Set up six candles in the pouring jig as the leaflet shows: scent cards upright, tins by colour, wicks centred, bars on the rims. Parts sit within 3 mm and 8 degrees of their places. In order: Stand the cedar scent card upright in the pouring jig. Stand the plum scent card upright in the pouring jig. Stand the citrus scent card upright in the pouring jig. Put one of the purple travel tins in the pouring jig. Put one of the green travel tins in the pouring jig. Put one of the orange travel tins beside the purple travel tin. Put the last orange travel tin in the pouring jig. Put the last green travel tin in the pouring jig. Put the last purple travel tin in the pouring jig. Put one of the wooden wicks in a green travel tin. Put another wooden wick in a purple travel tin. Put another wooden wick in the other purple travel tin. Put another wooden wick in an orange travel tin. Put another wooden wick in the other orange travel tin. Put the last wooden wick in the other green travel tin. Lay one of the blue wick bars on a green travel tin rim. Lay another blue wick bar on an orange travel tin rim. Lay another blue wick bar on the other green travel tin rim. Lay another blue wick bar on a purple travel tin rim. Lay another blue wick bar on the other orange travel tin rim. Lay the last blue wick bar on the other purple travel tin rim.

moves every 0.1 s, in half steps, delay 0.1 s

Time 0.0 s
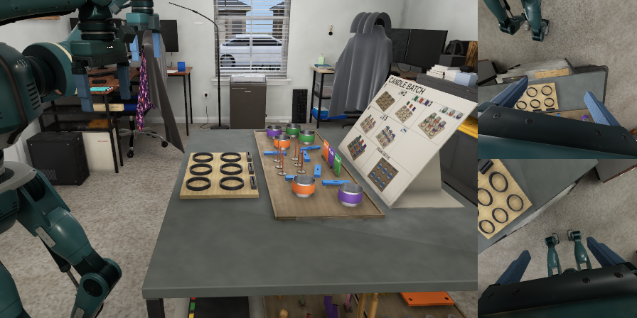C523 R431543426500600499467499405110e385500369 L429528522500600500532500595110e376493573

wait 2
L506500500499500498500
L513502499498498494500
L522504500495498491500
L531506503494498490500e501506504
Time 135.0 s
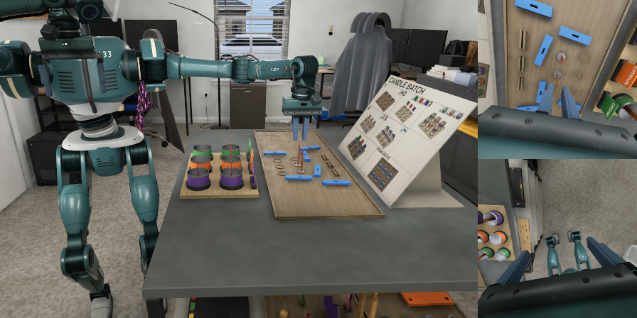C523 R401543454499600499405499470110e327500457 L548586494500600500400500496016e505542555

L500534500
L500538500
L500532500
L500520500
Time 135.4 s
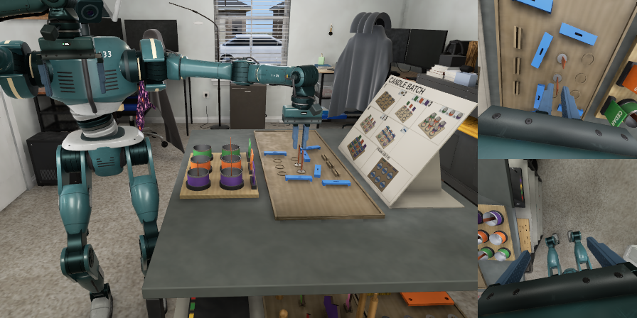C523 R401543454499600499405499470110e327500457 L548593494499600500400499495016e505543554

L500510500498500501500
hold
hold
L500500500500500500484
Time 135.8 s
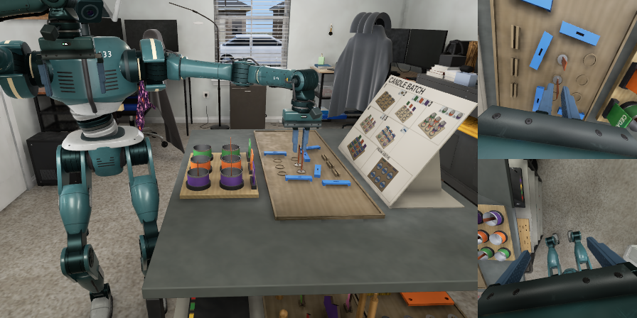C523 R401543454499600499405499470110e327500457 L548595494499600499400499495016e505544555

hold
hold
hold
hold
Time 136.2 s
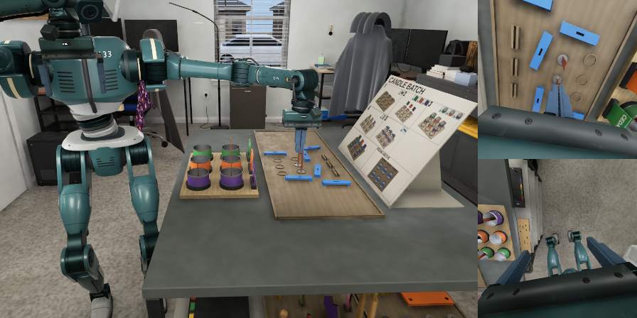C523 R401543454499600499405499470110e327500457 L548595494499600499400499495001e505544555

hold
L500484500
L500466500
L499442498
L496424500e502474495
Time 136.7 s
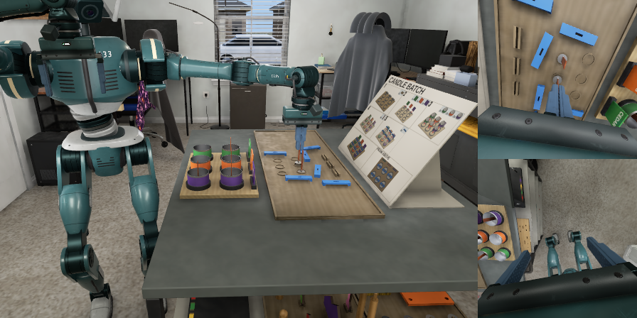C523 R401543454499600499405499470110e327500457 L548591494499600499400499495000e505543555

L481410496
L463410493
L430438486
L403474482
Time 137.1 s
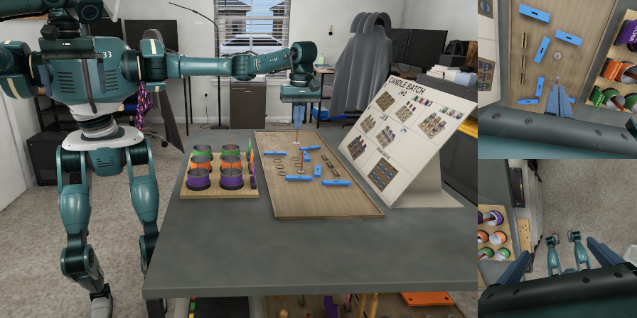C523 R401543454499600500405499470110e327500457 L544574493499600499400499496000e505538554

L391496478
L386500477500500500500
L386502477
L386502477
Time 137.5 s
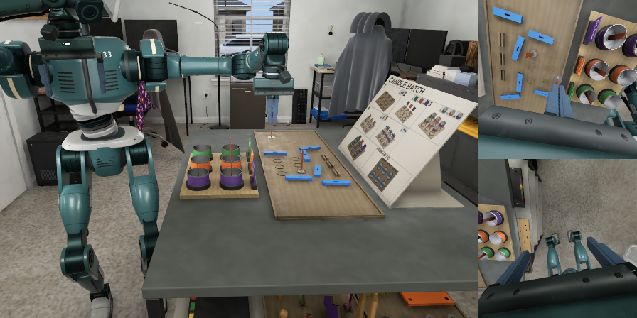C523 R401543454499600500405499470110e327500457 L522570489500600500400500496000e506538558

L386502477
L386504477
L386502477498500501500e499500468
L386504477e497496458
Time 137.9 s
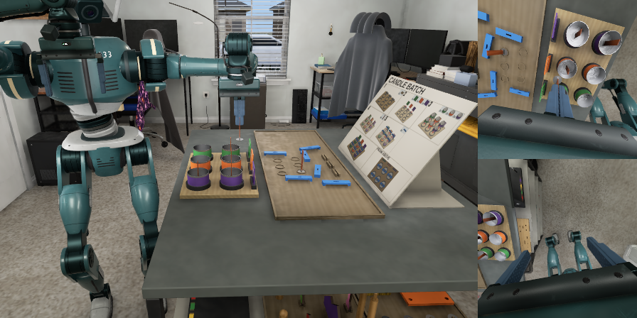C523 R401543454499600500405499470110e327500457 L499570484500600500400500496000e505539554

L394518481
L405538481
L439562487
L473578496
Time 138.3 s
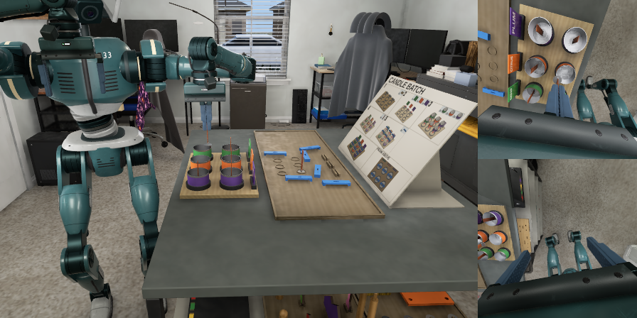C523 R401543454499600500405499470110e328500457 L476574479500600499400500496000e504540546

L494568500
L500548500
L500524500
L500508500
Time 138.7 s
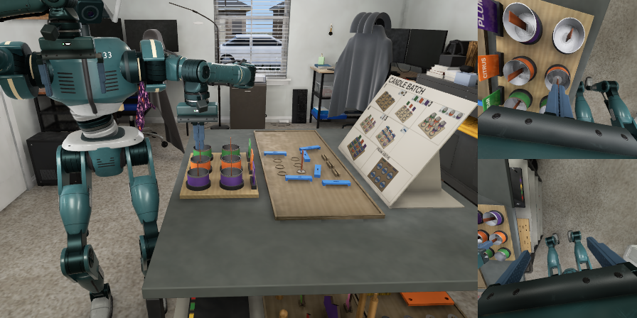C523 R401543454499600499405499470110e328500457 L473588479500600499400500495000e504545546

hold
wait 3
L501502497503500501500
L501506497
L499510498
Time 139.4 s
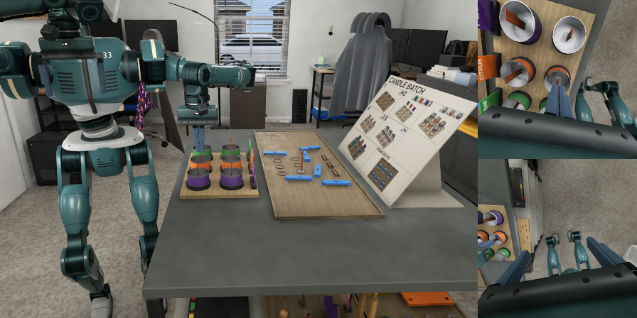C523 R401543454499600499405499470110e327500457 L473589479500600500400500495000e504545545

L500510500
L500510500
L500512500
L500512500
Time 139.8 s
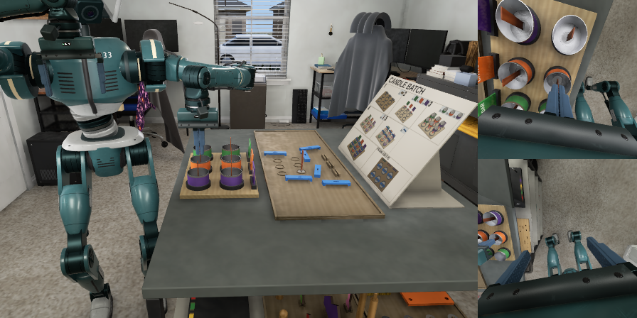C523 R401543454499600499405499470110e327500457 L473591478499600500400499495000e504546545

L501508502
L501504502
hold
hold
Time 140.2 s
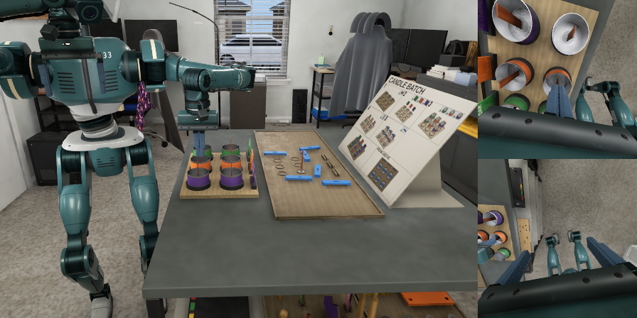C523 R401543454499600499405499470110e327500457 L473592478499600500400499495000e504546546

L500502500500500500513
hold
hold
hold
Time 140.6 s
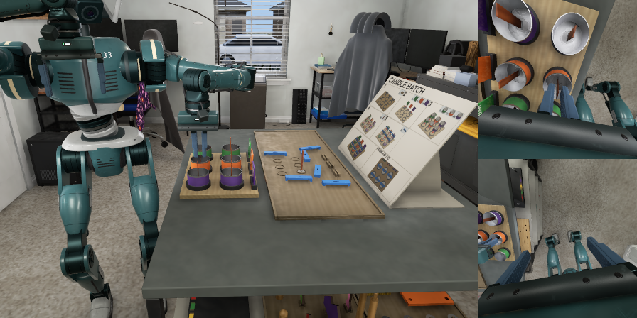C523 R401543454499600500405499470110e327500457 L473593478499600500400499495013e504546546

L500494500
L500482500
L504462500
L511444500
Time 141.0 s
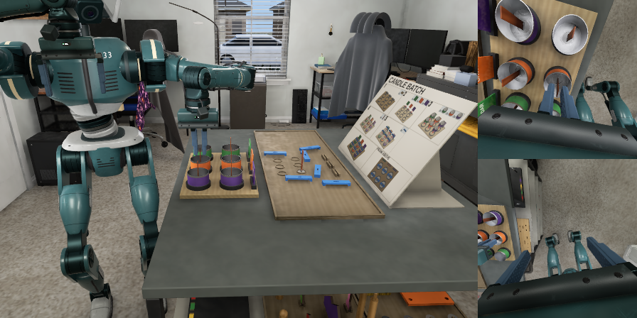C523 R401543454499600499405499470110e327500457 L473590479499600500400499495013e504546546

L534442500500500500503
L565456503
L591472503
L603488505
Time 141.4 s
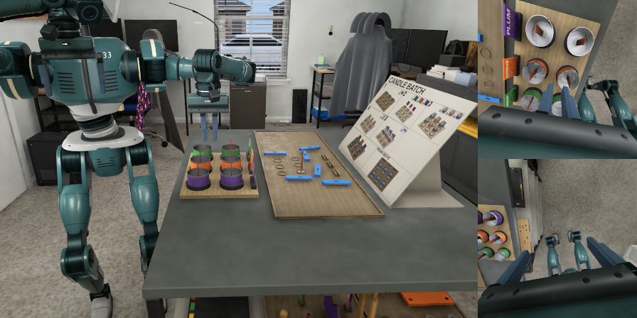C523 R401543454499600499405499470110e327500457 L483579479499600500400499496016e505542547

L607496504
L607498504
L607498504501500497500
L604498503
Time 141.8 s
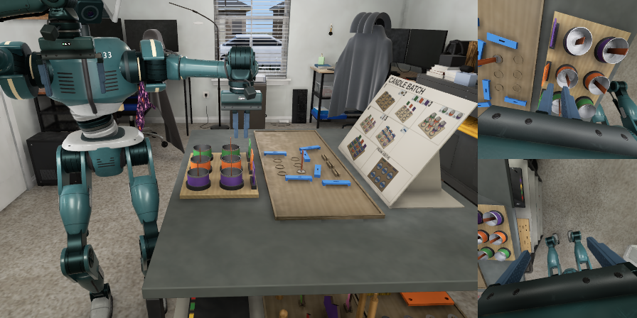C523 R401543454499600499405499470110e327500457 L505578480499600500400499496016e505541552

L606496502499502498500e500490494
L606496502499502498500
L607498504
L607500504
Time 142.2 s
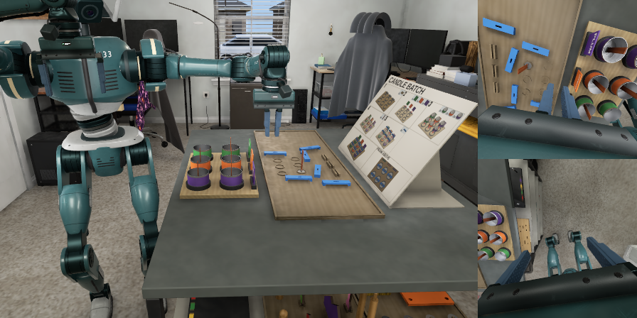C523 R401543454499600499405499470110e327500457 L528578481499600500400499497016e505540550

L595508502
L578524502
L552536501
L527538498
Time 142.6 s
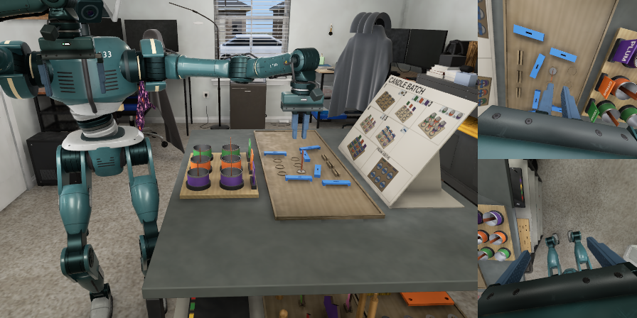C523 R401543454499600499405499470110e327500457 L546581482499600500400499496016e504539542

L507528497
L501514497
hold
L500500500
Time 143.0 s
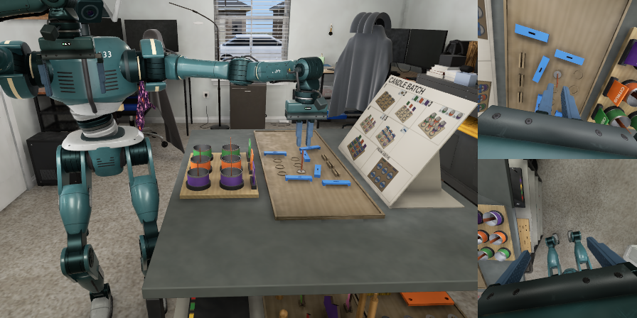C523 R401543454499600499405499470110e327500457 L548586482499600500400499497016e503541541

hold
hold
L499512498
L501524497
L501534497501498502500
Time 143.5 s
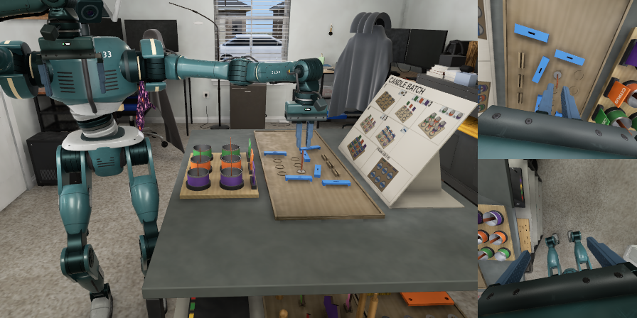C523 R401543454499600499405499470110e327500457 L548587481500600500400500496016e503541541

L499538498
L497532499
L500520500
L501510502
